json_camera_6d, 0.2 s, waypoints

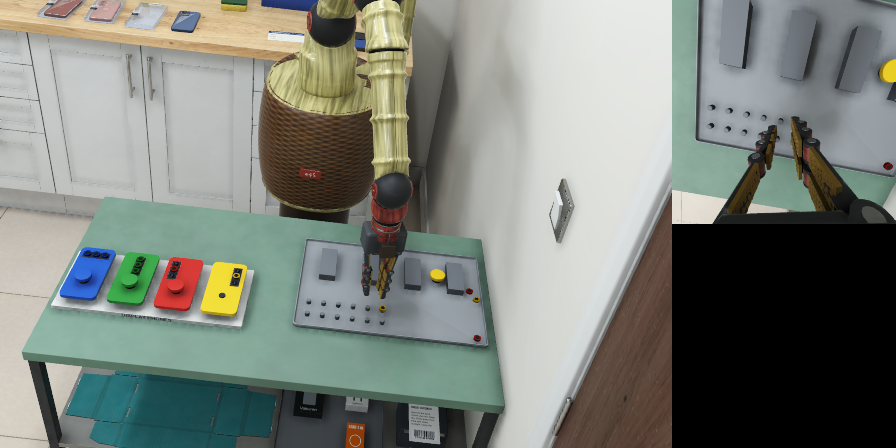R 88 145 1676, -10 78 62, 98 -3 20, 22. Base. Camera 1220, 9 -78 -62
{"arm": {"position": [0.088, 0.145, 1.676], "rotation": [-0.179, -0.627, 0.759, 0.979, -0.033, 0.203], "gripper": 0.022}, "base": [0.000, 0.000, 0.000]}

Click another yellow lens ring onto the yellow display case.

{"arm": {"position": [0.112, 0.163, 1.686], "rotation": [-0.196, -0.624, 0.757, 0.976, -0.049, 0.213], "gripper": 0.022}, "base": [0.000, 0.000, 0.000]}
